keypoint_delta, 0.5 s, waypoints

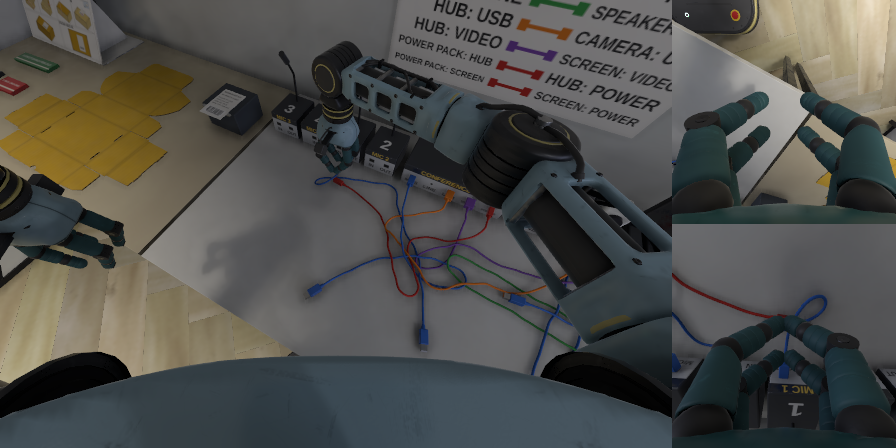R 5 479 442, 0 100 -1, -91 1 41, 0, tips 18 -5 131, 19 7 132, -19 7 131, -19 -7 131. L -367 377 167, 0 100 0, -100 0 0, 27, tips 18 22 131, 19 -21 131, -19 -21 131, -19 21 131. Base. Head 0 60. Camera 568, 0 87 50, 100 0 0

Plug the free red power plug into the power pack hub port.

R491525516498499497505499508t500504498i500492496m500496498r500504498 L500500500500500500500500500t500500500i500500500m500500500r500500500 B500500500 E500499
